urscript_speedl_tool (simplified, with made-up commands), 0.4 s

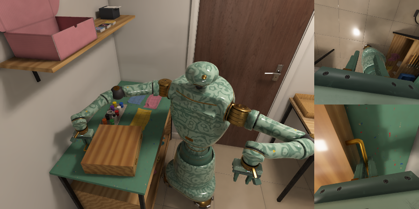R -467 897 782, 0 100 2, -100 0 7, 10. L 375 803 468, 0 100 0, -96 0 28, 41. Base. Camera 1750, -1 60 80, 100 2 0

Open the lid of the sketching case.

right: speedl(in_tool([0.000, -0.006, -0.050, 0.00, 0.00, 0.01]), a=5)
right: rq_move(255)
left: speedl(in_tool([0.000, 0.000, 0.000, 0.00, 0.00, 0.00]), a=5)
left: rq_move(159)
set_base([0.000, 0.000, 0.000])
